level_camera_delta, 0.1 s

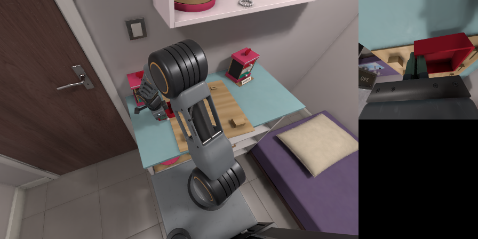R -84 641 446, 26 96 5, -29 3 96, 3. Base. Camera 1536, 0 83 55, 100 0 0

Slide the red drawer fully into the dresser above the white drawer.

R459475527497495499497 B500500500
